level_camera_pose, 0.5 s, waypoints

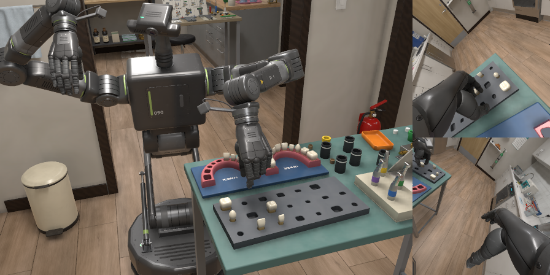R -374 330 972, 0 100 0, 15 0 -99, 96, tips 15 -12 123, 21 106 124, 4 106 125, -13 107 122, -28 104 102. L 82 526 763, -1 100 8, -22 -8 97, 18, tips 15 -24 124, 15 -70 125, 7 -43 73, -10 -41 66, -21 -40 59. Base. Camera 617, -2 47 88, 100 4 0
R406583493500600500515500401096t500500500i500500500m500500500r500500500l500500500 L520632441499600508478492597018t500500500i500500500m500500500r500500500l500500500 B500500500

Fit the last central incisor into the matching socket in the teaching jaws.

L526636415500600500470500595018t500501501r500501500l500500499
